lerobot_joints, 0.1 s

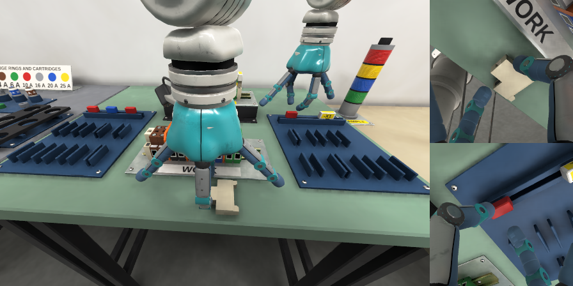R joints 91 32 -95 64 -76 72 29, 567 -142 56, 0 0 -100, -95 -31 -1, 22, tips 0 -18 123, 96 0 108, 0 17 123, -90 0 114. L joints 99 28 -101 117 -92 61 111, 308 40 28, 0 0 -100, 100 7 0, 34, tips 0 24 123, 95 0 110, 0 -24 123, -96 0 109. Torso joints 455. Base. Head 7 36. Camera 164 11 207, 80 10 -59, 13 -99 0
{"right_j1.pos": 91.4, "right_j2.pos": 32.2, "right_j3.pos": -95.2, "right_j4.pos": 63.9, "right_j5.pos": -75.8, "right_j6.pos": 72.3, "right_j7.pos": 28.7, "right_grip.pos": 17, "right_thumb_x.pos": 0.0, "right_thumb_y.pos": -17.8, "right_thumb_z.pos": 123.3, "right_index_x.pos": 96.1, "right_index_y.pos": 0.0, "right_index_z.pos": 108.4, "right_middle_x.pos": 0.0, "right_middle_y.pos": 17.5, "right_middle_z.pos": 123.1, "right_ring_x.pos": -90.0, "right_ring_y.pos": 0.0, "right_ring_z.pos": 113.8, "left_j1.pos": 99.3, "left_j2.pos": 27.5, "left_j3.pos": -101.4, "left_j4.pos": 116.6, "left_j5.pos": -92.3, "left_j6.pos": 60.9, "left_j7.pos": 111.4, "left_grip.pos": 27, "left_thumb_x.pos": 0.0, "left_thumb_y.pos": 23.8, "left_thumb_z.pos": 122.9, "left_index_x.pos": 94.6, "left_index_y.pos": 0.0, "left_index_z.pos": 110.0, "left_middle_x.pos": 0.0, "left_middle_y.pos": -23.7, "left_middle_z.pos": 123.3, "left_ring_x.pos": -95.9, "left_ring_y.pos": 0.0, "left_ring_z.pos": 108.8, "t1.pos": 454.8, "forward.pos": 0.0, "left.pos": 0.0, "turn_left.pos": 0.0, "pan.pos": 7.4, "tilt.pos": 36.0}

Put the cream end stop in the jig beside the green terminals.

{"right_j1.pos": 91.4, "right_j2.pos": 32.2, "right_j3.pos": -95.2, "right_j4.pos": 63.8, "right_j5.pos": -75.8, "right_j6.pos": 72.3, "right_j7.pos": 28.7, "right_grip.pos": 18, "right_thumb_x.pos": 0.0, "right_thumb_y.pos": -17.3, "right_thumb_z.pos": 123.0, "right_index_x.pos": 96.3, "right_index_y.pos": 0.0, "right_index_z.pos": 108.2, "right_middle_x.pos": 0.0, "right_middle_y.pos": 17.7, "right_middle_z.pos": 123.5, "right_ring_x.pos": -93.8, "right_ring_y.pos": 0.0, "right_ring_z.pos": 110.4, "left_j1.pos": 99.0, "left_j2.pos": 27.1, "left_j3.pos": -101.7, "left_j4.pos": 116.2, "left_j5.pos": -92.5, "left_j6.pos": 60.9, "left_j7.pos": 111.4, "left_grip.pos": 27, "left_thumb_x.pos": 0.0, "left_thumb_y.pos": 24.1, "left_thumb_z.pos": 123.7, "left_index_x.pos": 96.5, "left_index_y.pos": 0.0, "left_index_z.pos": 108.2, "left_middle_x.pos": 0.0, "left_middle_y.pos": -24.2, "left_middle_z.pos": 123.3, "left_ring_x.pos": -95.6, "left_ring_y.pos": 0.0, "left_ring_z.pos": 109.3, "t1.pos": 454.8, "forward.pos": 0.2, "left.pos": 0.0, "turn_left.pos": 0.0, "pan.pos": 7.4, "tilt.pos": 36.0}
